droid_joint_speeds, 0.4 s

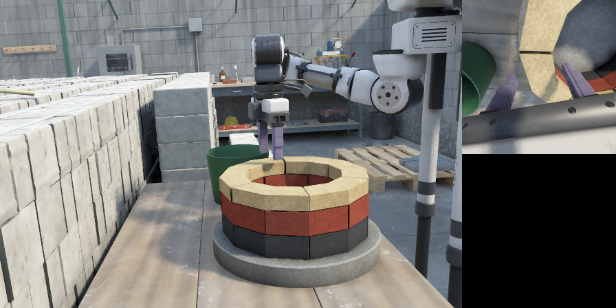R joints 32 101 -75 126 -73 95 -111, 549 204 182, 1 0 -100, -47 88 0, 72. Torso joints 605. Base. Camera 455 1151 389, 19 -96 -22, -98 -18 -5

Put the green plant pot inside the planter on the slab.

[0.39, 0.02, -0.04, -0.02, -0.07, 0.09, -0.45, 0.64, 0.000, 0.000, 0.000, 0.000]
